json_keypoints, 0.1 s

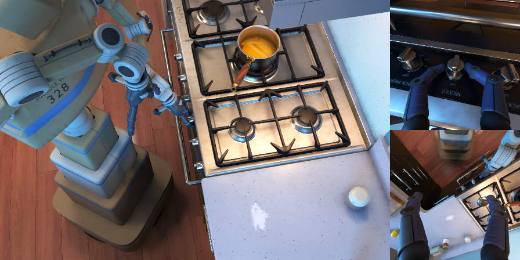R 347 3 1243, 0 0 -100, 0 100 0, 126, tips 0 -74 146, 0 74 147. L 355 234 828, 44 15 -89, -65 73 -20, 36, tips 0 26 146, 0 -27 147. Camera 764 -448 2270, -23 40 -89, 89 46 -2
{"right": {"points": [346.8, 3.4, 1363.4, 346.6, -69.9, 1243.5, 346.6, 76.2, 1243.2], "thumb": [0.0, -74.4, 146.1], "index": [0.0, 73.6, 146.7]}, "left": {"points": [302.9, 216.4, 934.3, 337.0, 254.8, 822.3, 373.4, 213.9, 833.3], "thumb": [0.0, 25.9, 146.1], "index": [0.0, -26.6, 146.6]}}

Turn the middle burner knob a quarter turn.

{"right": {"points": [346.6, 3.4, 1363.3, 346.5, -69.8, 1243.4, 346.5, 76.3, 1243.3]}, "left": {"points": [302.9, 216.4, 934.3, 339.5, 252.1, 823.0, 370.9, 216.7, 832.5], "thumb": [0.0, 24.4, 146.2], "index": [0.0, -20.8, 146.6]}}
